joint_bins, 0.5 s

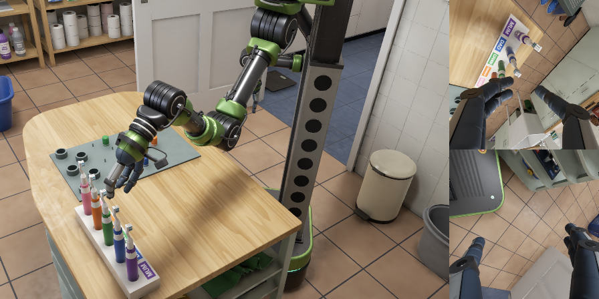R joints 0 -48 138 0 -109 0, 184 -219 760, 37 0 -93, 93 0 37, 126, tips 0 -75 146, 12 74 147, -12 74 147. L joints 65 45 92 3 -79 -166, 400 837 1110, 32 21 -93, 25 92 29, 35, tips 0 27 145, 12 -25 147, -12 -25 147. Torso joints 566. Base. Camera 103 1579 1806, 6 -80 -59, -99 -12 6

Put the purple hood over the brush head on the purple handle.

128 128 128 128 128 128 255 128 128 128 128 128 128 128 128 128 91 107 179 109 104 135 72 128 128 128 128 128 128 128 128 128 128 128 128 128
